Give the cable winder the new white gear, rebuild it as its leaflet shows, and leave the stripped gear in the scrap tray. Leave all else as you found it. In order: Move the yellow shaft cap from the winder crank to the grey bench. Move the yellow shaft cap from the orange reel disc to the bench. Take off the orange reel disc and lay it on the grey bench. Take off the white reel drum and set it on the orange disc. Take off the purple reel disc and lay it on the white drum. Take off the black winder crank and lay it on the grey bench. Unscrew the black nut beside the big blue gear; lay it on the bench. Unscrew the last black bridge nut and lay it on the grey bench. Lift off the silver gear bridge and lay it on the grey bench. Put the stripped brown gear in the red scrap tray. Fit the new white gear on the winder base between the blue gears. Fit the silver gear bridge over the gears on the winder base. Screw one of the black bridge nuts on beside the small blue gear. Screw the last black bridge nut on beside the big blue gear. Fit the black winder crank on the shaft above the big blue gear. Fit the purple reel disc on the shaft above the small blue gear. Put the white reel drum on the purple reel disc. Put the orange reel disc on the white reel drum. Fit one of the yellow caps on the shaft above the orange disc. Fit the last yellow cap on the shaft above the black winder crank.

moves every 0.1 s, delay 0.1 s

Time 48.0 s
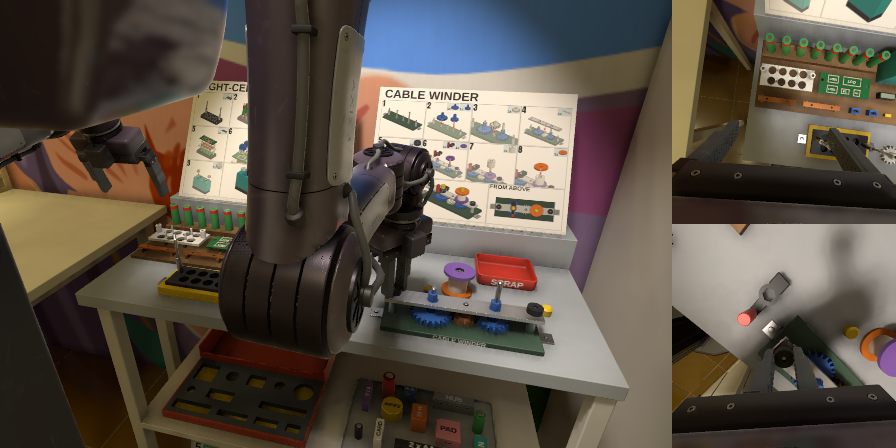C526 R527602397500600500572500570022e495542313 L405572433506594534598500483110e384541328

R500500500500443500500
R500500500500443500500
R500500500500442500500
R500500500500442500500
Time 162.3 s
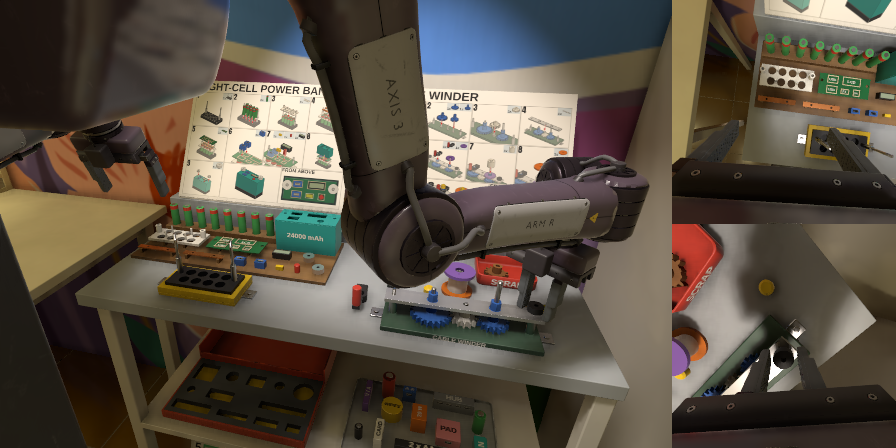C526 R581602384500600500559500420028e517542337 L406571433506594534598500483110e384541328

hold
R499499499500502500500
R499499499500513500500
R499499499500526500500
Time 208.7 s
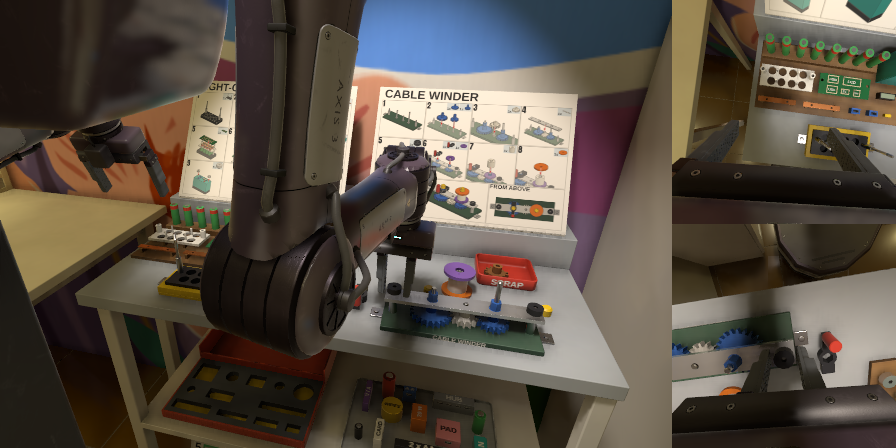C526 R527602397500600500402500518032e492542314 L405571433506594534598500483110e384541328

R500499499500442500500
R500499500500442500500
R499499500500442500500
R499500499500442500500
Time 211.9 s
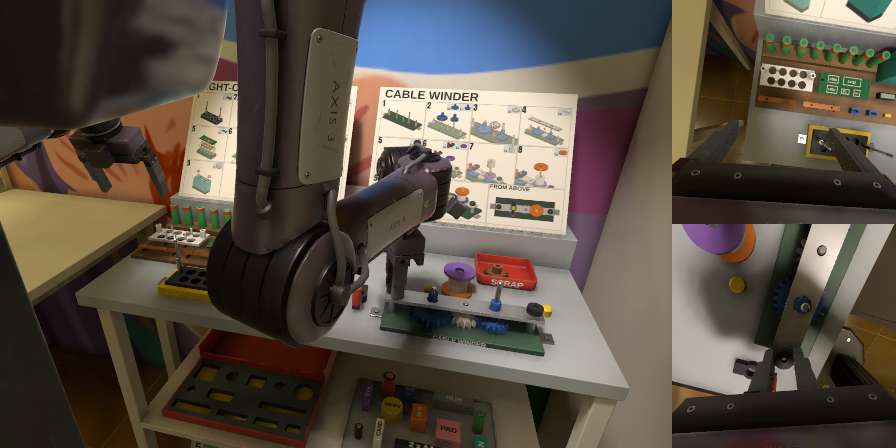C526 R527602397500600500507500400022e492543318 L405571433506594534598500483110e384541328

R499499499500558500500
R499499499500558500500
R499499500500557500500
R499499500501557500500
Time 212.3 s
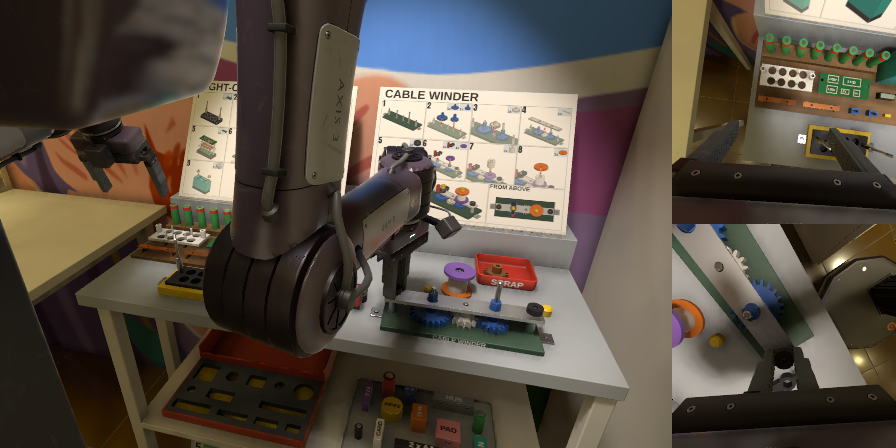C526 R527602397500600500426500432022e492542314 L405571433506594534598500483110e384541328

R500499500501558500500
R500499500501558500500
R500499500501558500500
R500499500501558500500
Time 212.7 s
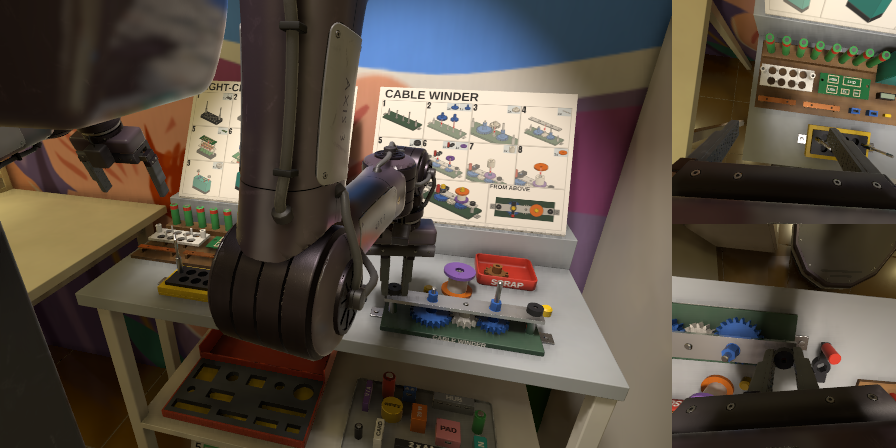C526 R527602397500600500401500515022e494542313 L405571433506594534598500483110e384541328

R500499500501558500500
R500499500501558500500
R500499500501558500500
R500499500500558500500
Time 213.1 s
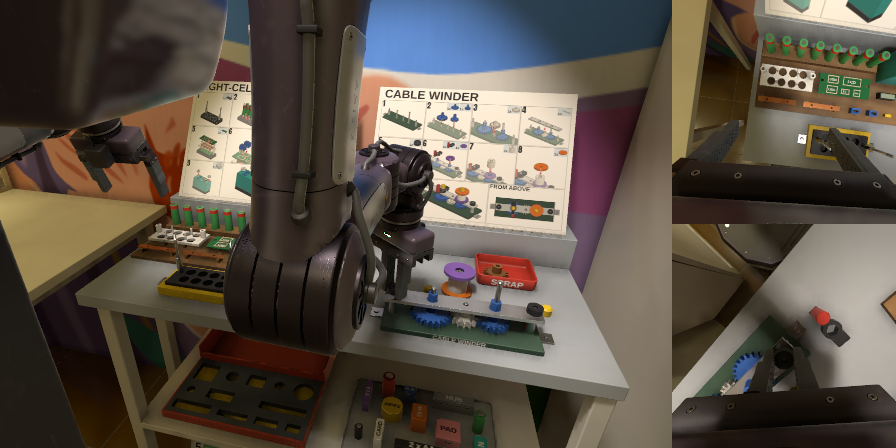C526 R527602397500600500451500587022e496542314 L405571433506594534598500483110e384541328

R500499500500558500500
R500498499501558500500
R500498499500557500500
R500498499500557500500
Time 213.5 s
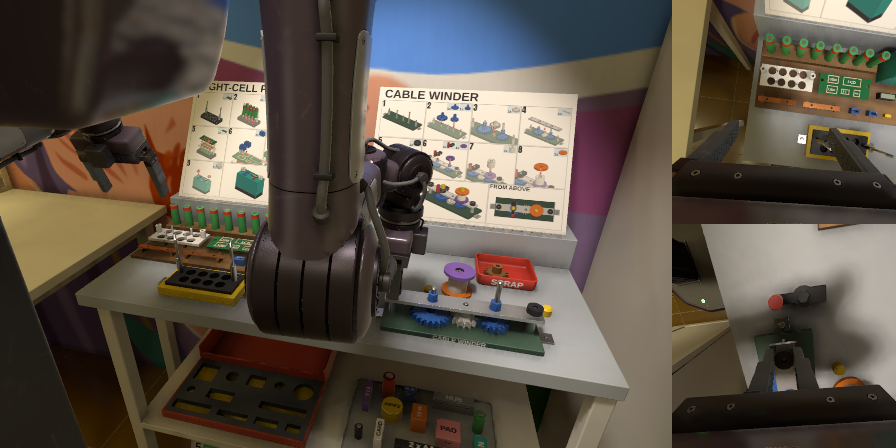C526 R527602397500600500537500593022e498543317 L405572433506594534598500483110e384541328

R500498499500558500500
R500498499500558500500e505501506
R500498499500558500500e502501501
R500498499500557500500e502501501
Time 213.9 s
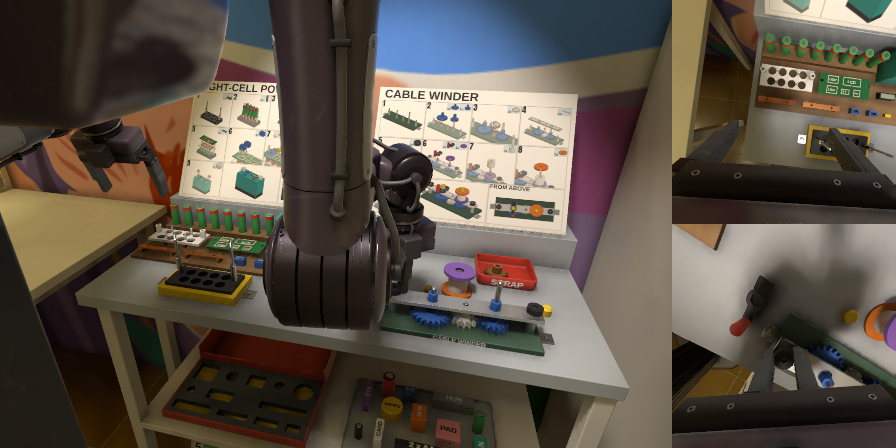C526 R527603397500600500596500529022e501544320 L405571433506594534598500483110e384541328

R500498499500546500500
R500498499500532500500e502500501
R500498499500517500500
hold
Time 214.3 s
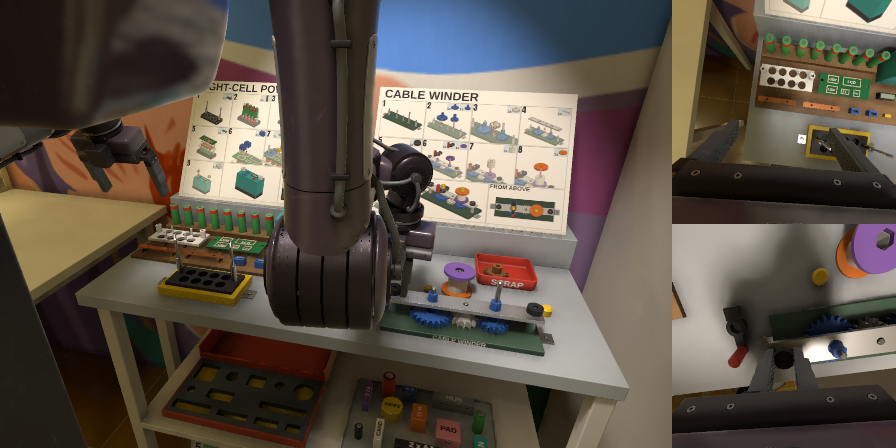C526 R527603397500600500595500469022e501544321 L405571433506594534598500483110e384541328

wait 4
R500497499
hold
hold
R500497499500500500510
hold
hold
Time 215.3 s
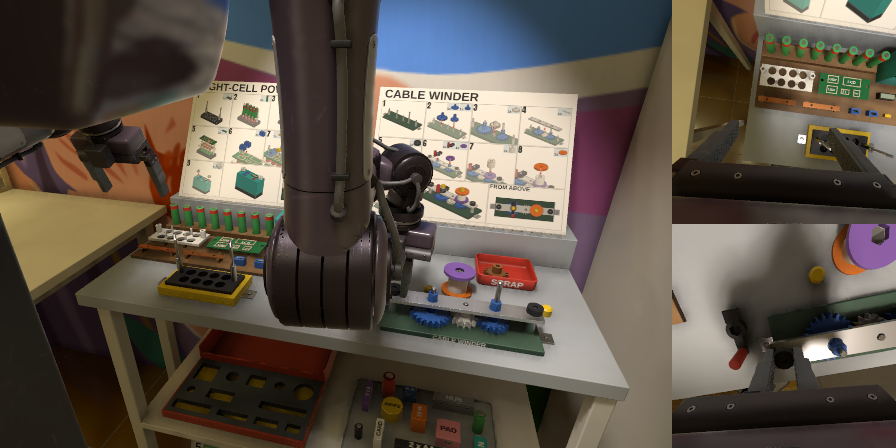C526 R527603397500600500594500467022e501544321 L405571433506594534598500483110e384541328

hold
hold
hold
R499500499500494500500
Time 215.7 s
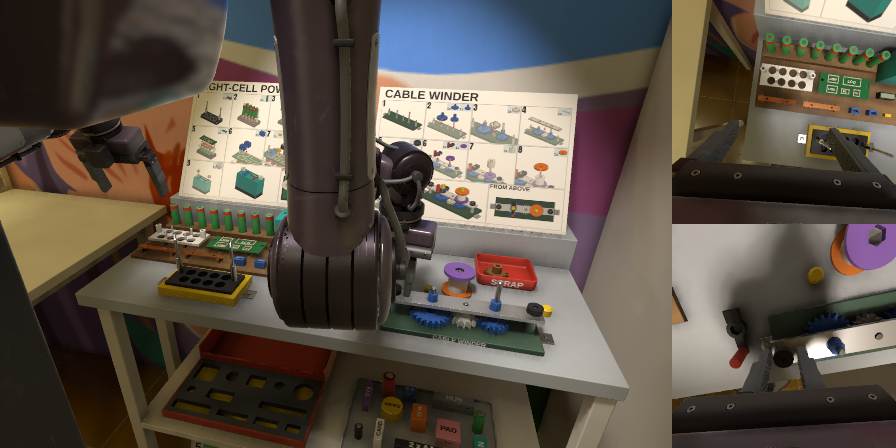C526 R527602397500600500594500467032e502544321 L405571433506594534598500483110e384541328

R499500499500482500500
R500499498500467500500
R500499498500452500500
R500499499501444500500
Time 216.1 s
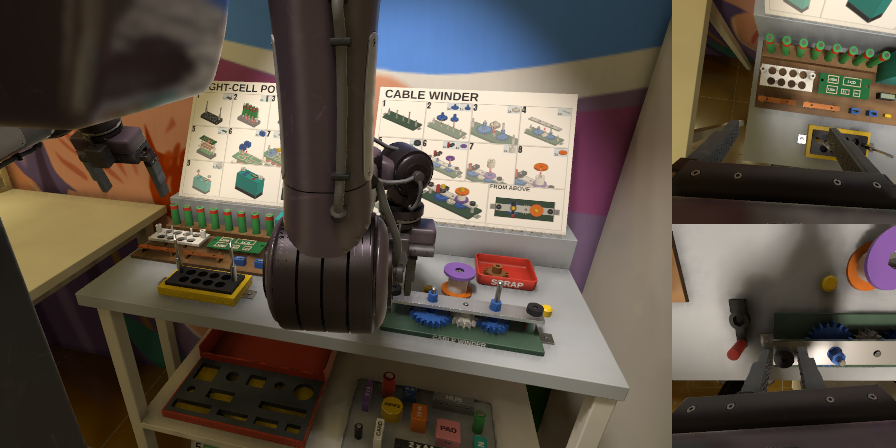C526 R527602397500600500600500495032e501543319 L405572433506594534598500483110e384541328

R499500499501443500500
R499500500500443500500
R500499499500442500500
R500499499500442500500
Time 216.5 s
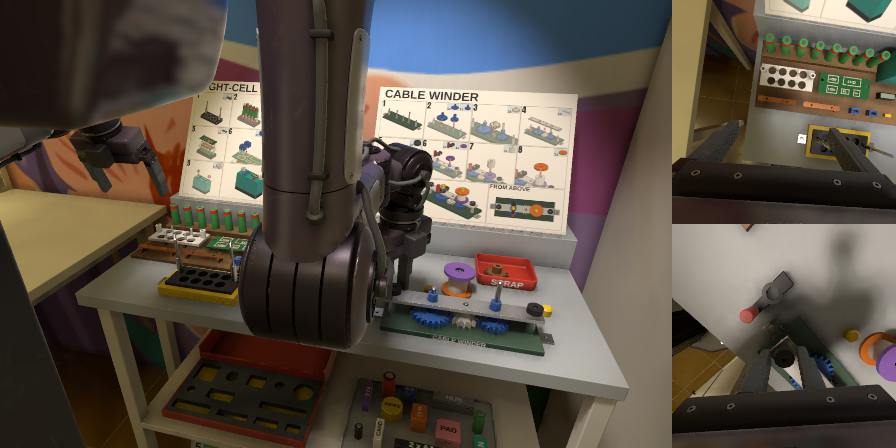C526 R527602397500600500568500574032e497543315 L405571433506594534598500483110e384541328

R500499499500442500500
R500499499500443500500
R500500499501443500500
R500500500501442500500
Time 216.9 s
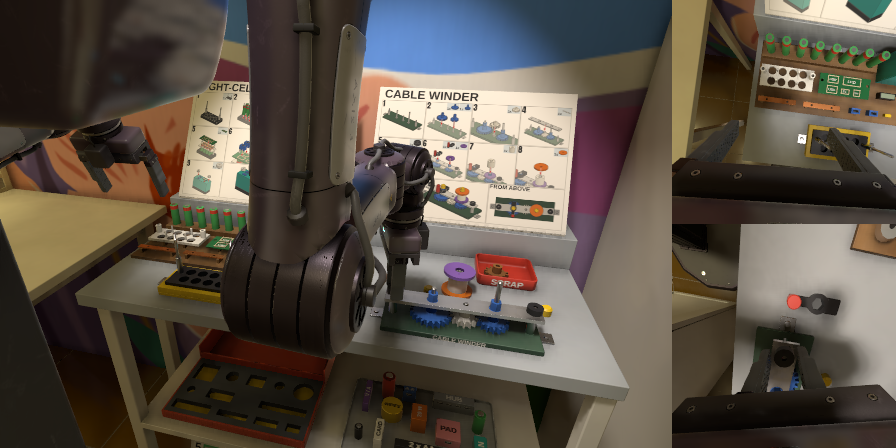C526 R527602397500600500485500599032e495542313 L405571433506594534598500483110e384541328

R499499500500442500500
R500499499500442500500
R500499499500442500500
R499499499500442500500
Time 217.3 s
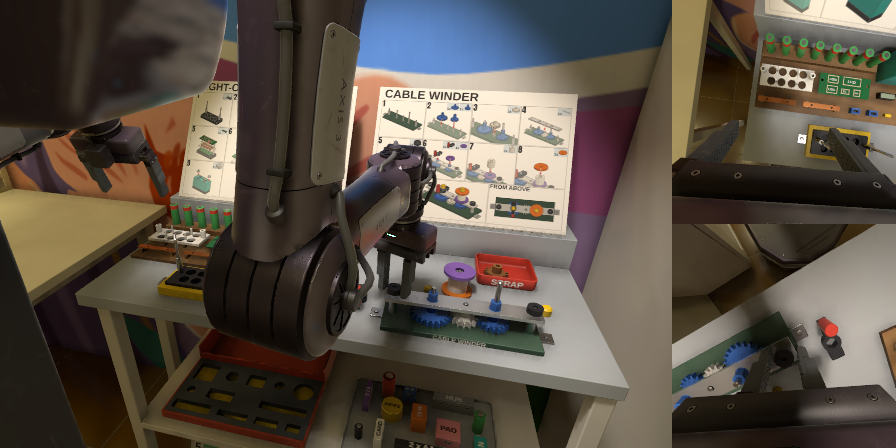C526 R527602397500600500413500550032e492542313 L405571433506594534598500483110e384541328

R500500499500442500500
R500500499500443500500
R500500499500443500500
R500499500500442500500
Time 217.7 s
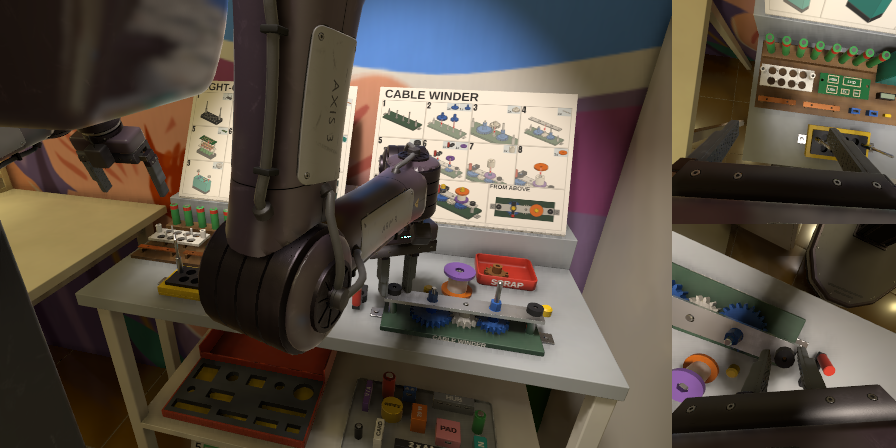C526 R527602397500600500407500463032e491542316 L405571433506594534598500483110e384541328

R499499500500442500500
R499500499500442500500
R500499499500442500500
R500499499500442500500
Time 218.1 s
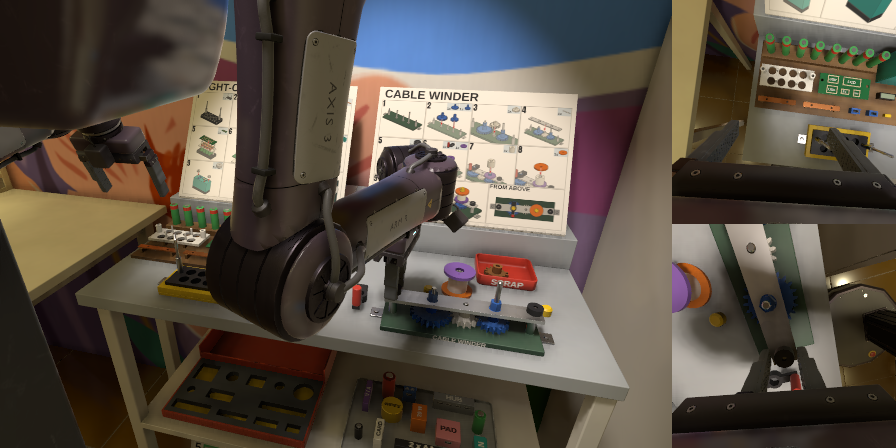C526 R527602397500600500471500404032e491543320 L405571433506594534598500483110e384541328

R500499499500442500500
R500499499500443500500e501501505
R499500499500443500500e501500498
R499499499500449500500
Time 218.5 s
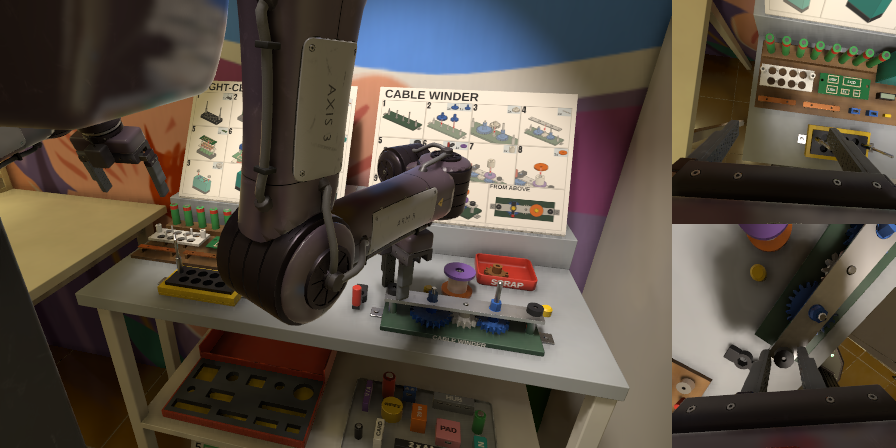C526 R527602397500600500556500417032e492544325 L405571433506594534598500483110e384541328

R500499499500461500500e501501501
R500500500500475500500
R500500499501489500500
R500499499
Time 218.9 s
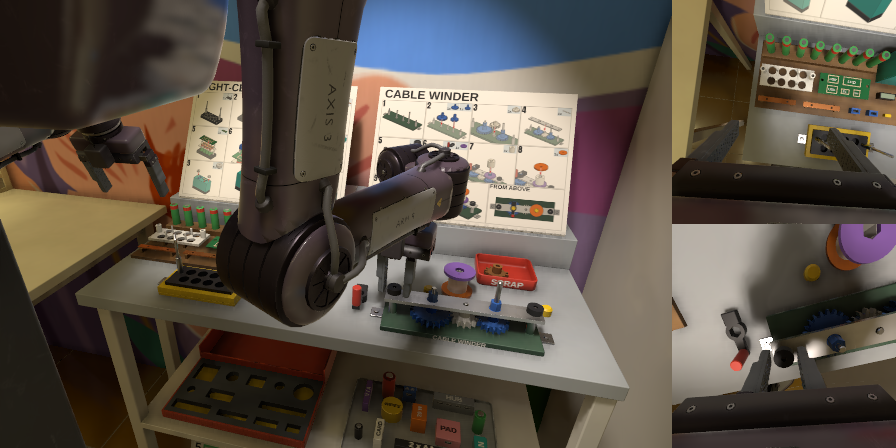C526 R527602397500600500594500465032e492544325 L405571433506594534598500483110e384541328

R500499499500500500500
hold
hold
hold
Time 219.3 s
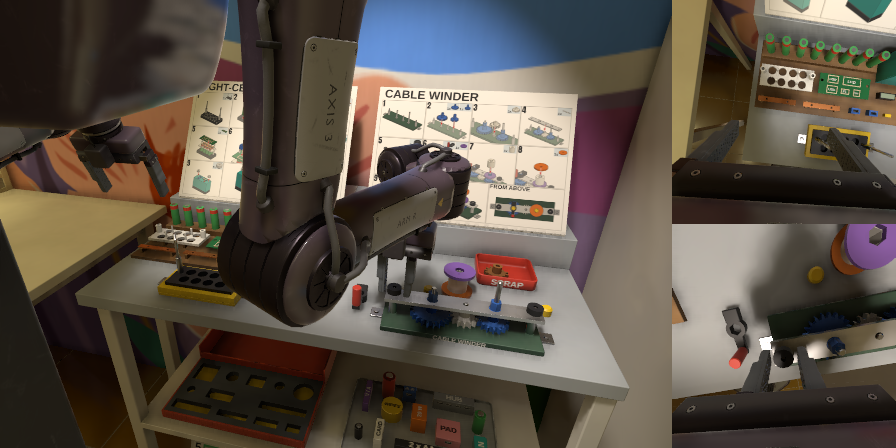C526 R527602397500600500594500467032e492544325 L405571433506594534598500483110e384541328

hold
R499500499
hold
R500500499
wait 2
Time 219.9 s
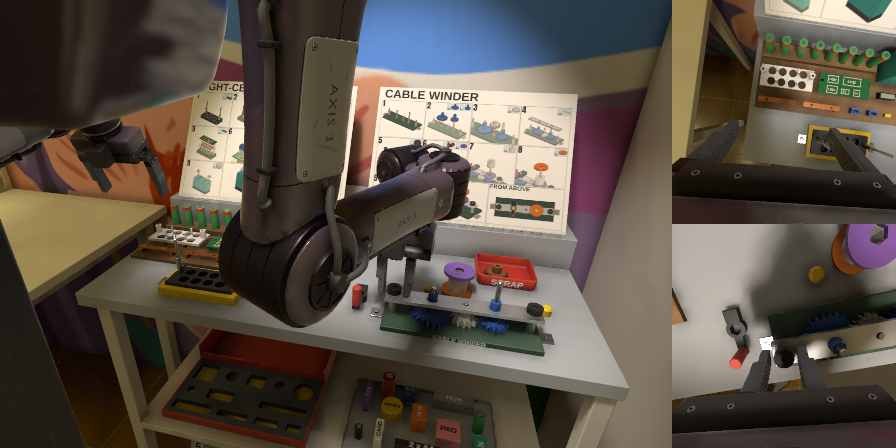C526 R527602397500600500594500467032e492544324 L405571433506594534598500483110e384541328

R500499499500500500468
hold
hold
hold
hold
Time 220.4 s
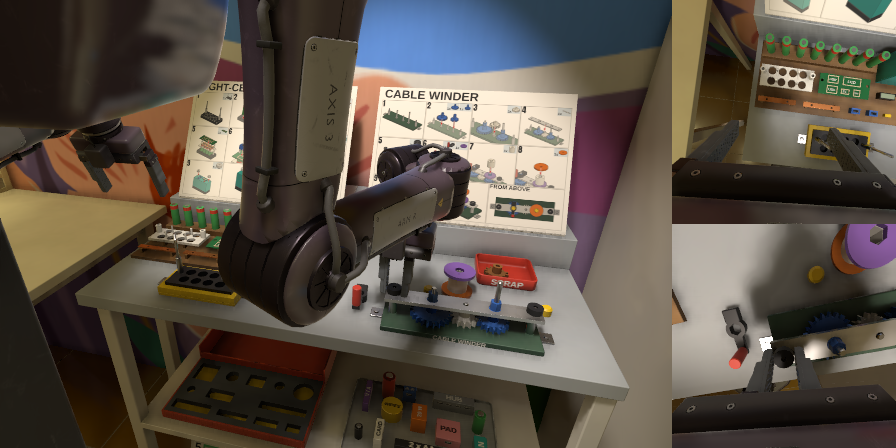C526 R527602397500600500594500467023e492544325 L405571433506594534598500483110e384541328

R500500500
R500500500500502500500
R500500500500512500500
R500500500500524500500
R500500500500539500500
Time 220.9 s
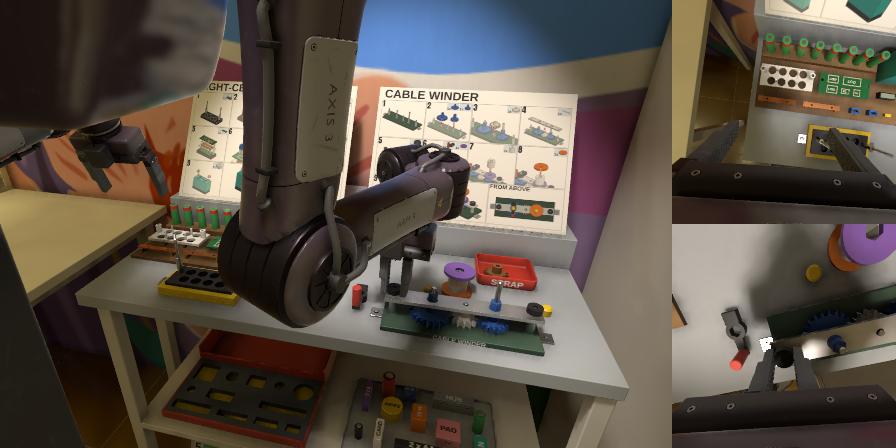C526 R527602397500600500591500460022e492544324 L405571433506594534598500483110e384541328

R500500500500550500500
R500500500500554500500
R500500499500555500500
R500500499500555500500
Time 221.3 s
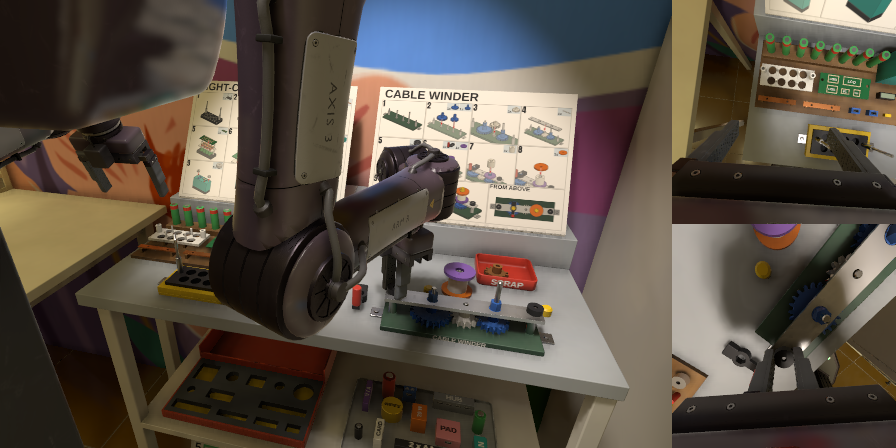C526 R527602397500600500543500410022e492543320 L405571433506594534598500483110e384541329

R500500499500555500500
R500500500500555500500
R500500500500555500500
R500500500500555500500
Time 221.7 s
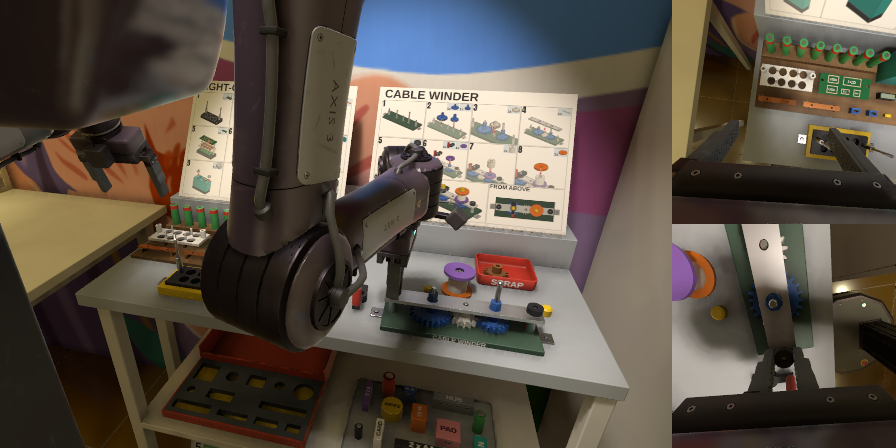C526 R527602397500600500461500408022e492542316 L405571433506594534598500483110e384541329

R500500500500555500500
R500499499500555500500
R500499499500555500500
R500499499500555500500
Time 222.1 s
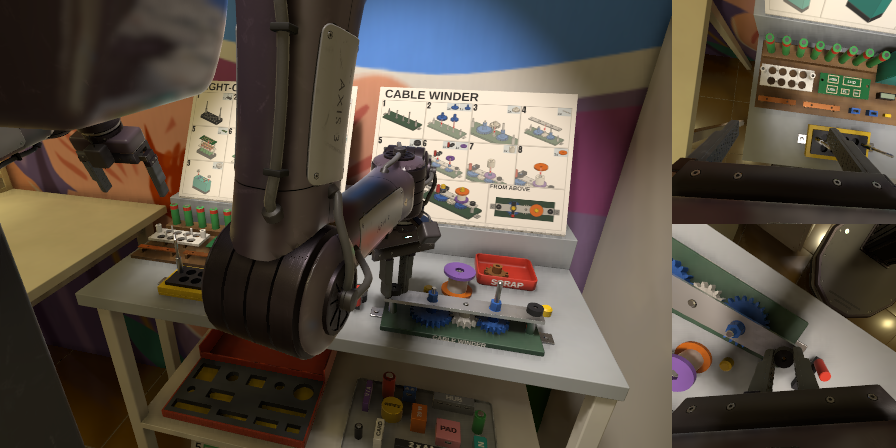C526 R527602397500600500405500469022e493542313 L405571433506594534598500483110e384541329

R500499500500555500500
R500499500500555500500
R500499500500555500500
R500499500500555500500
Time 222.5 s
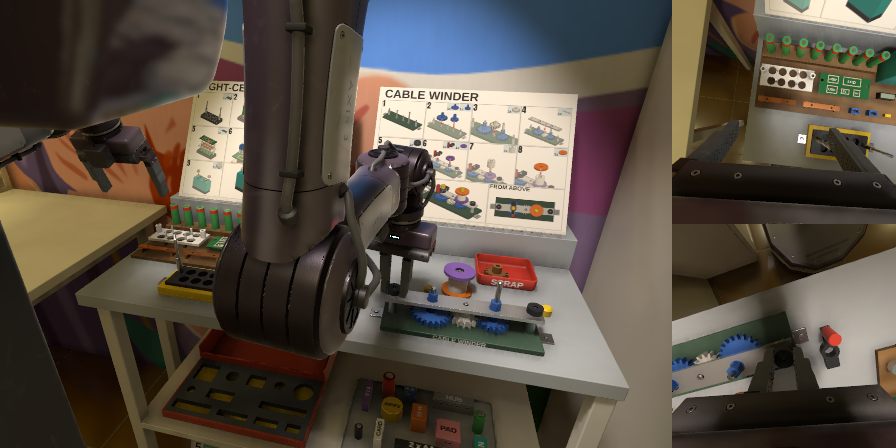C526 R527602397500600500414500552022e494542313 L405571433506594534598500483110e384541328

R500499500500555500500
R500499499500555500500
R500499499500555500500
R500499500500555500500
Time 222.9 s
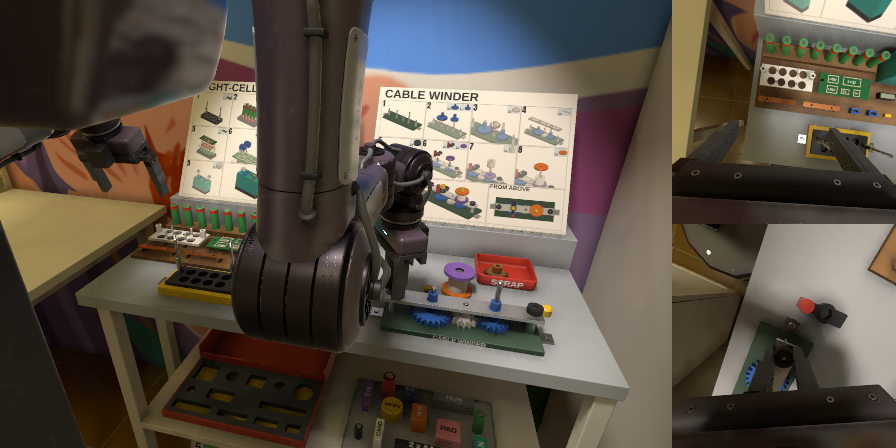C526 R527602397500600500483500598022e497543315 L405571433506594534598500483110e384541328

R500499500500555500500
R500499500500555500500
R500499500500555500500
R500499500500555500500e505501508
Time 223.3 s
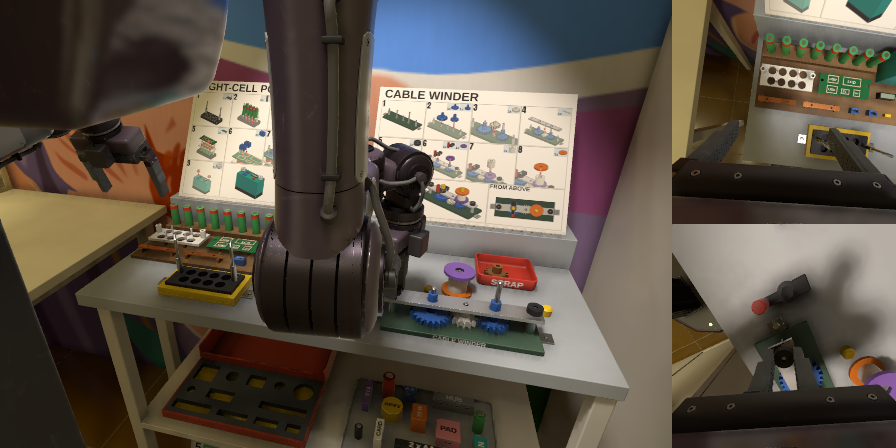C526 R527602397500600500563500578022e500543319 L405571433506594534598500483110e384541328

R500499500500555500500e502501503
R500499500500555500500e501501501
R500499500500555500500e501501501
R500499500500555500500e501500501
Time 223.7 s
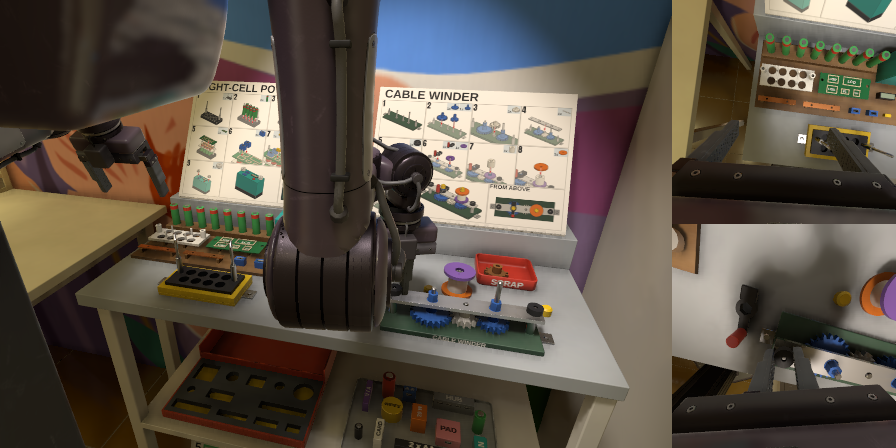C526 R527602397500600500600500504022e501544320 L405571433506594534598500483110e384541328

R500499500500553500500
R500499499500543500500e503500504
R500499500500531500500
R500499500500518500500e500500500
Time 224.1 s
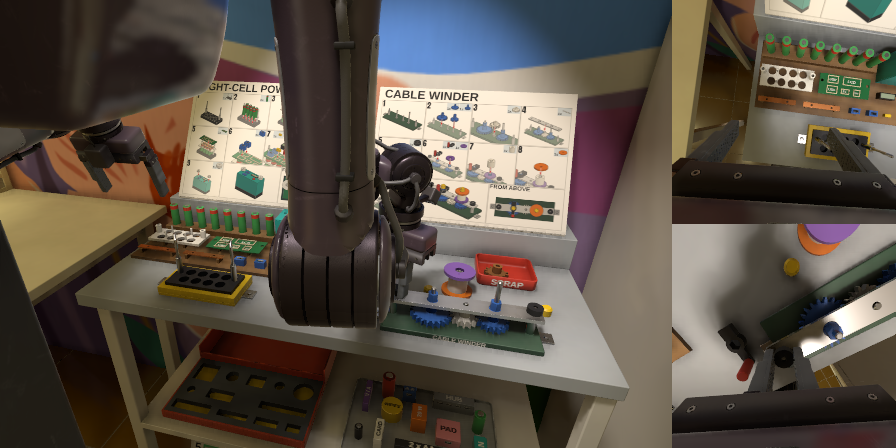C526 R527602397500600500575500434022e501544321 L405571433506594534598500483110e384541328

hold
hold
hold
R500499499501510500500
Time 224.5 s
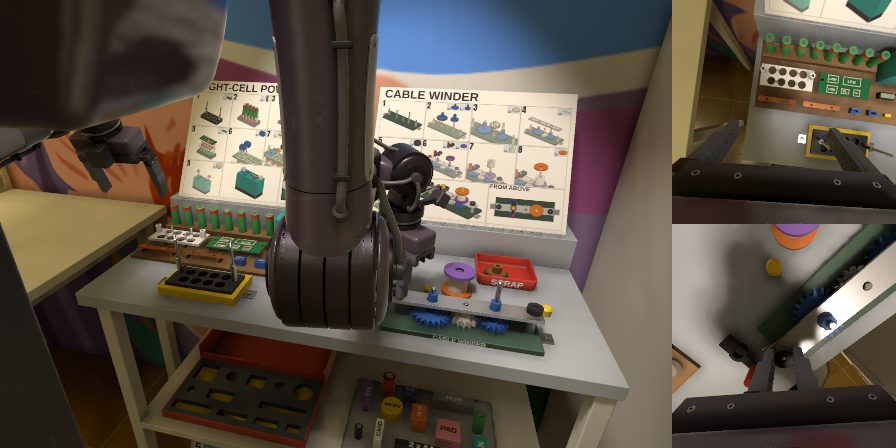C526 R527602397500600500564500423022e501544321 L405571433506594534598500483110e384541328

R500499499500520500500
R500499499500524500500
R500499500500523500500e502500502
R500499500500515500500
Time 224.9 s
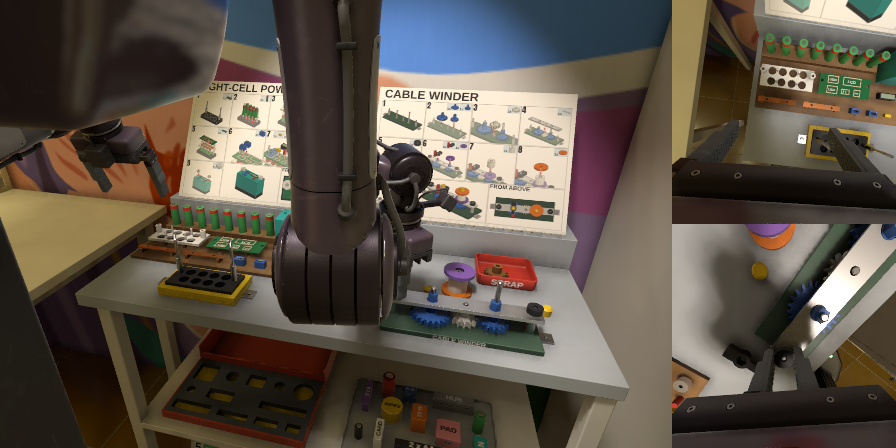C526 R527602397500600500546500411022e502544322 L405571433506594534598500483110e384541328

hold
hold
R499499499501502500520
hold
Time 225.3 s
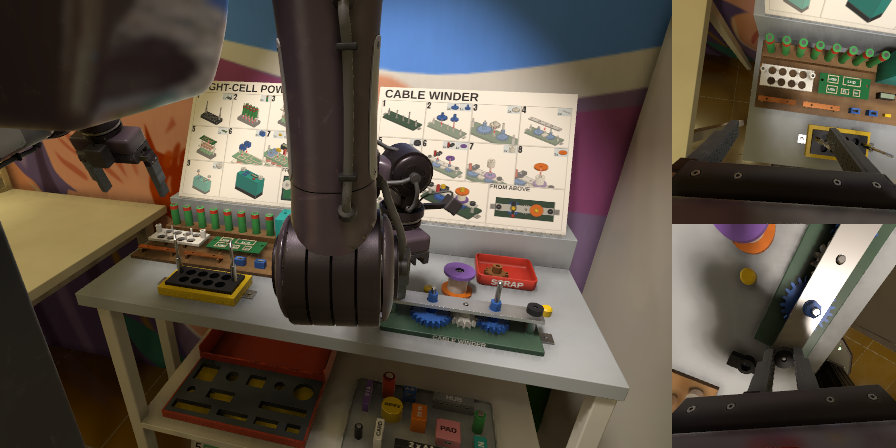C526 R527602397500600500535500406022e502544322 L405571433506594534598500483110e384541328

hold
R500499499
hold
hold
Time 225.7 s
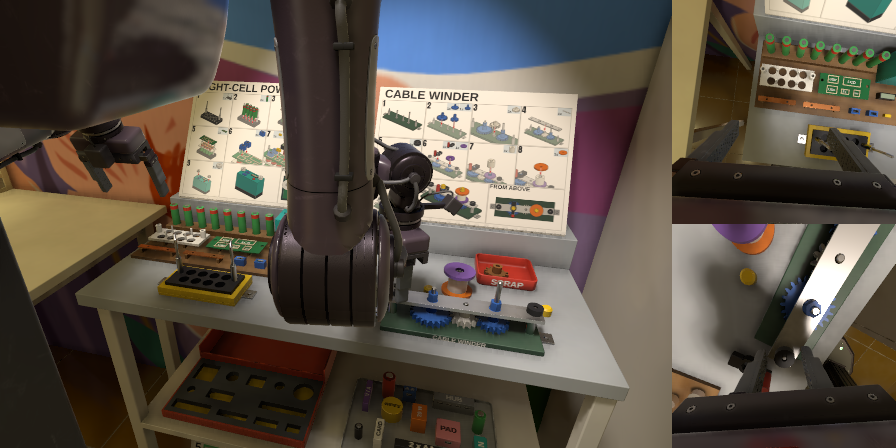C526 R527602397500600500534501406042e501544322 L405571433506594534598500483110e384541328

hold
R500495499
R499491500
R499488500500499500500
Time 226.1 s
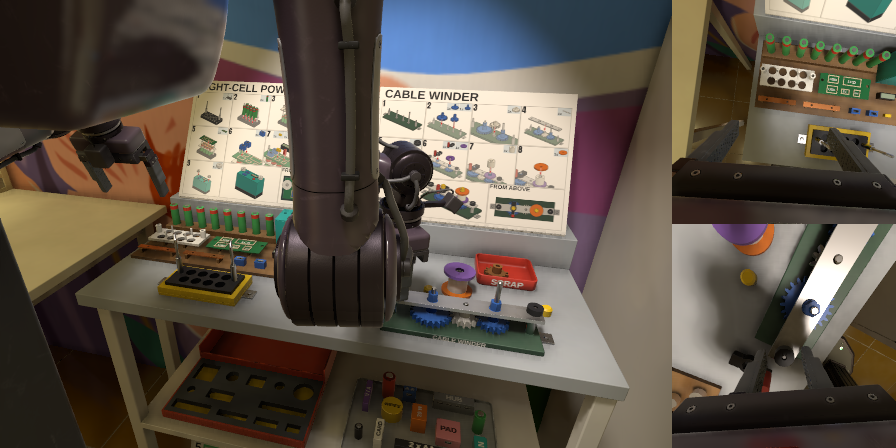C526 R527601397500600501533501406042e503544321 L405572433506594534598500483110e384541328

R498488500500496500500e532496504
R493493505500484500500e516498504
R486498511499471500500e499501505
R478499516500459500500e492502508
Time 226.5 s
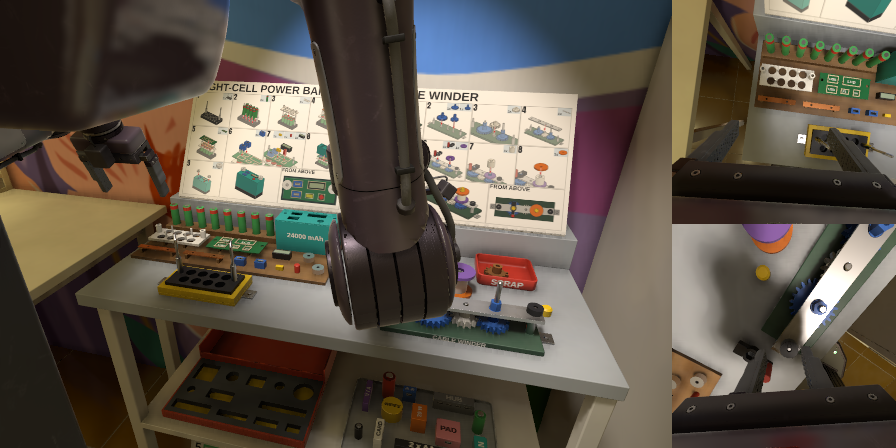C526 R525597399500600500549500413042e512543321 L406571433506594534598500483110e384541328

R475499519500452500500e490502509
R477499517500456500500e490502508
R482499513501464500500e492501507
R489499508501476500500e493501505
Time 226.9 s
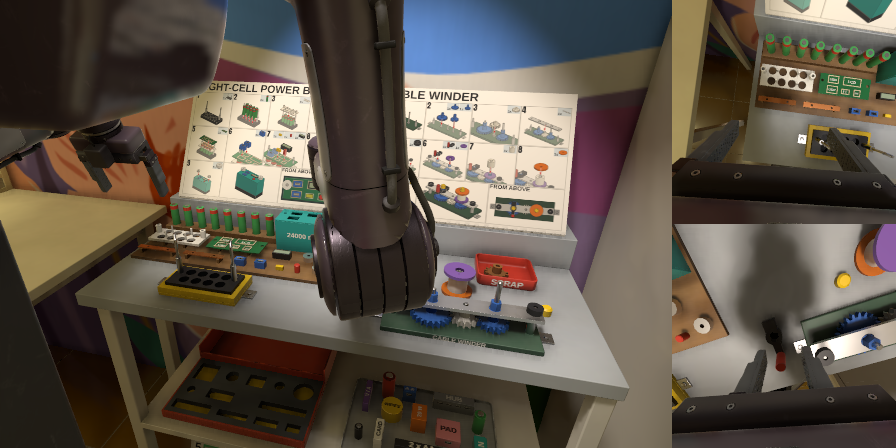C526 R515597407500600500593499462042e509544325 L405571433506594534598500483110e384541328

R495499504500489500500
R498499501500496501500
hold
hold
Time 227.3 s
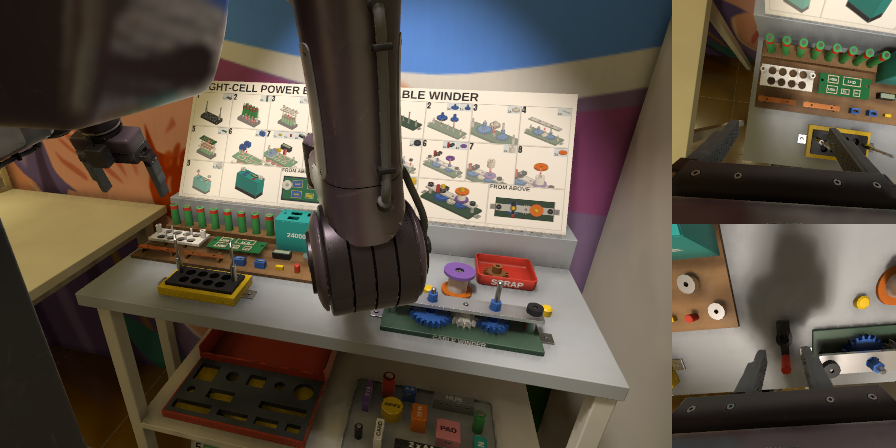C526 R513597409500600500598500479042e508544326 L405571433506594534598500483110e384541328

R500507498
R500516499
R499525499
R500531500501500499500
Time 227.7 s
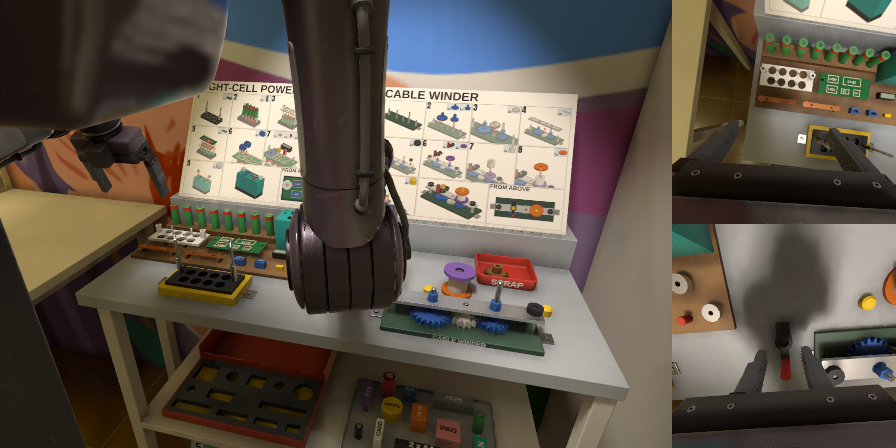C526 R513602409500600500598500478042e504544327 L405571433506594534598500483110e384541328

R500528499
R499520499
R500512499
R501505499
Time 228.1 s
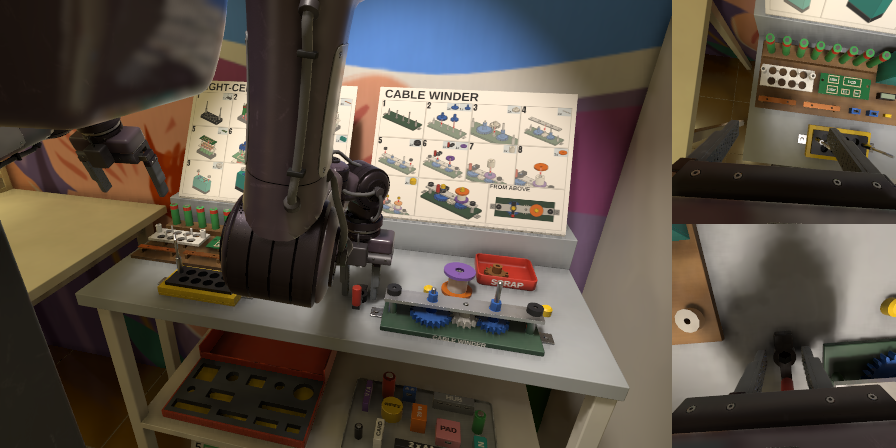C526 R513613409500600500598500478042e490544329 L405572433506594534598500483110e384541328

R500501499
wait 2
R500500499500500500460
R500500499500500500460
R500499499500500500460
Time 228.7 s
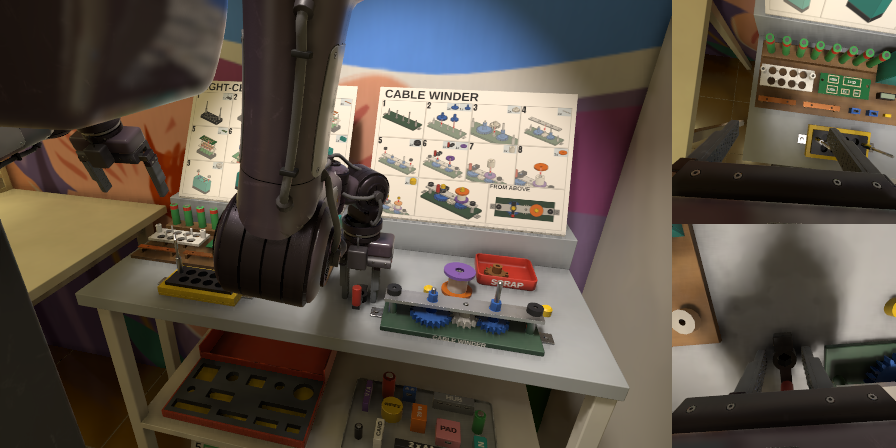C526 R513614409500600500598500478042e489543329 L405571433506594534598500483110e384541328

hold
R501499499500500500466
hold
R500498500
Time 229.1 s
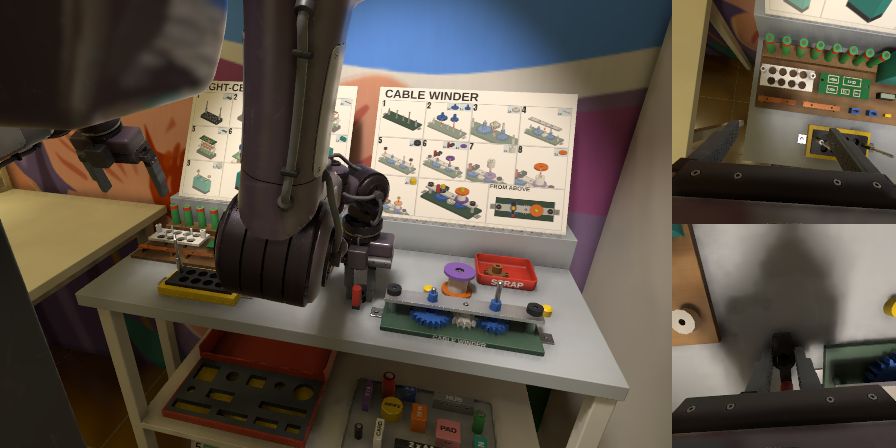C526 R513614409500600500598500478026e489544329 L405571433506594534598500483110e384541328

R500496499
R500489499
R500480499
R502470499
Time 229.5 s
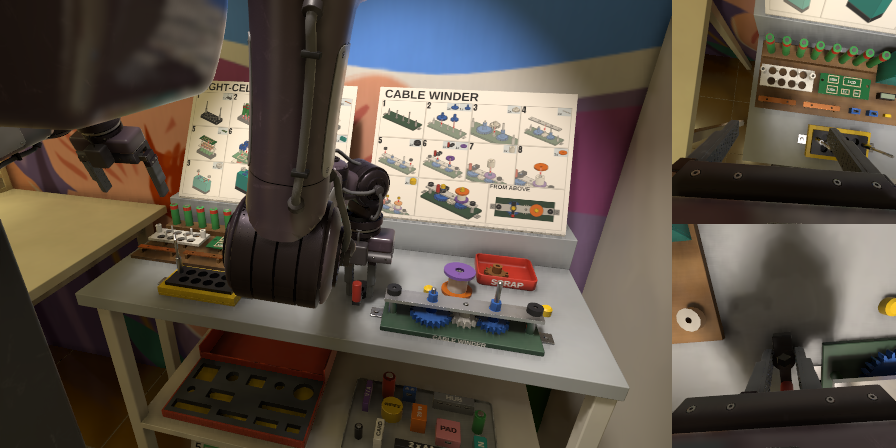C526 R513611409500600500598500478026e491544329 L405572433506594534598500483110e384541328

R504463497
R514467492
R528478485
R540488480
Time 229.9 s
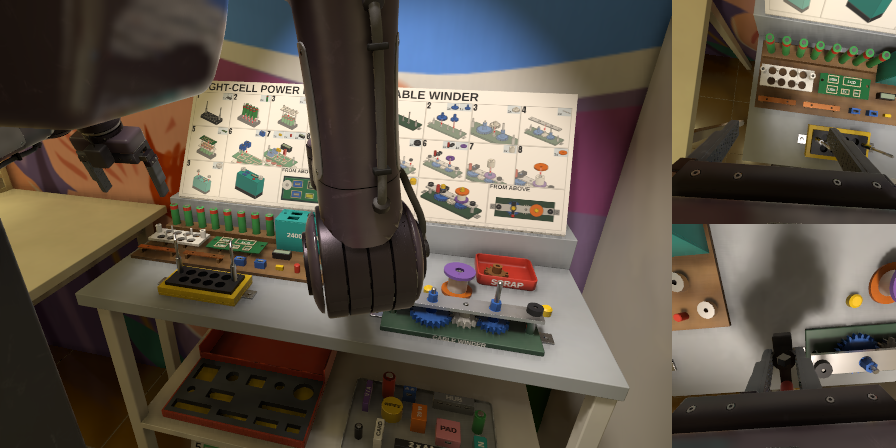C526 R517597407501600501598500479026e507544325 L405571433506594534598500483110e384541328

R546495476
R545499477
R539500480e491501493
R527500486e493501496
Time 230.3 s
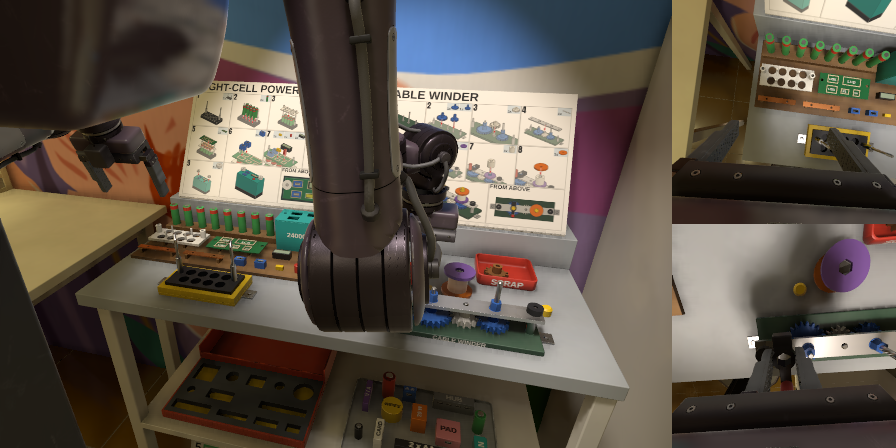C526 R537595397500600501598500478026e508543319 L405571433506594534598500483110e384541328

R515499492
R506499496
hold
hold
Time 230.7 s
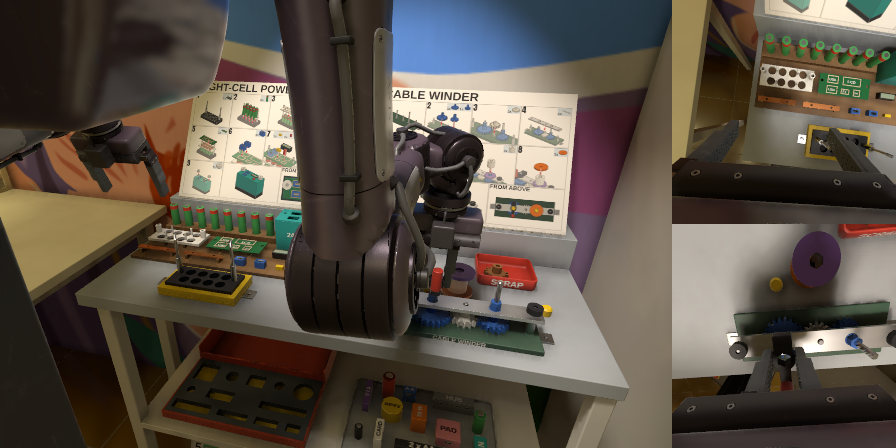C526 R543595393500600500598500478026e505543318 L405571433506594534598500483110e384541328

hold
hold
R500503499
R500506499500501500500
R499509500
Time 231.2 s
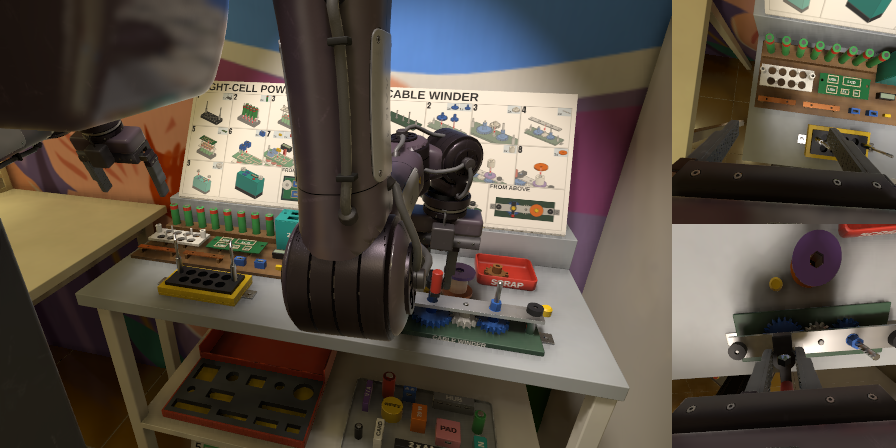C526 R542596393500600500598500478026e505543318 L405571433506594534598500483110e384541328

R500510500
R500508499
R499504499
hold
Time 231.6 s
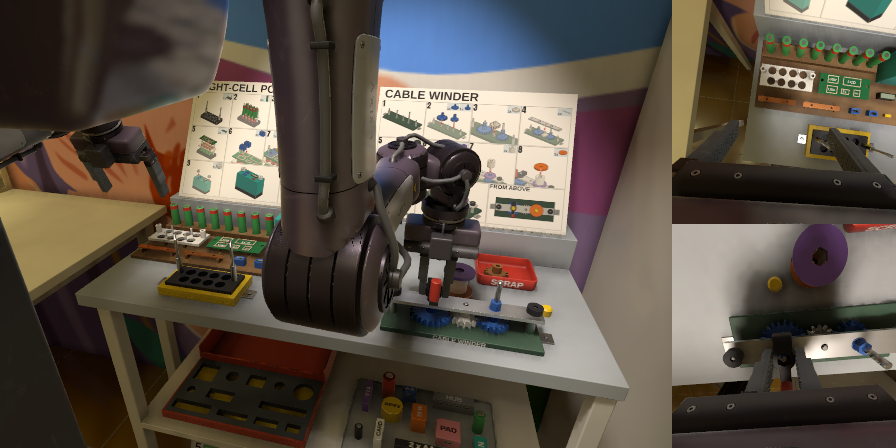C526 R542600393500600500597500478026e501544320 L405571433506594534598500483110e384541328

R500500499
hold
hold
R499502499
R499505499
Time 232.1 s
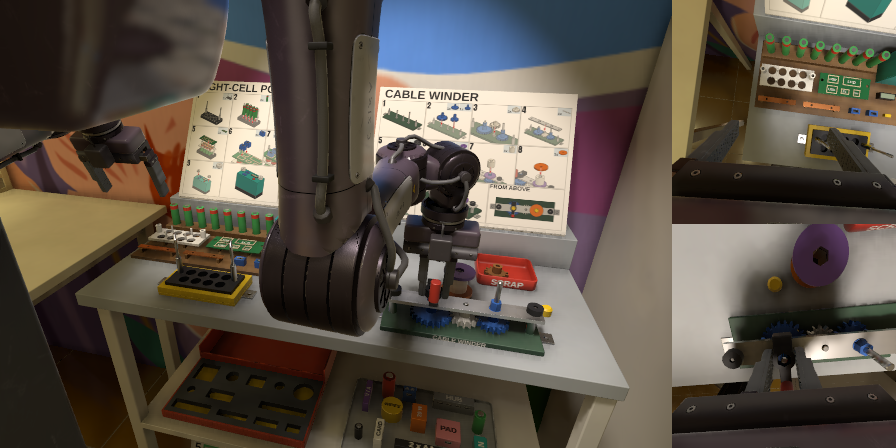C526 R542601393500600500597500478026e500544321 L405571433506594534598500483110e384541328

R500505499
R500504499
hold
hold
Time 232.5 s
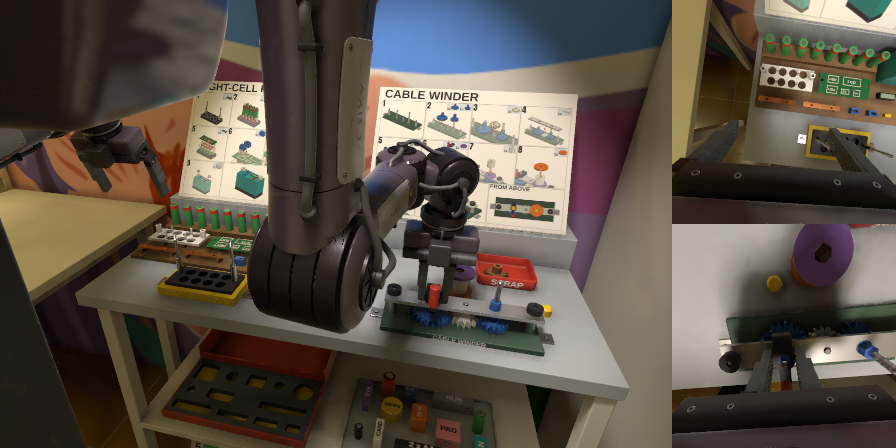C526 R542603393500600500597500478026e498544322 L405571433506594534598500483110e384541328

hold
R500500499500500500540
R500500499500500500540
R500500499500500500540
R500500499500500500540
R500500499500500500540
R500500500500500500528
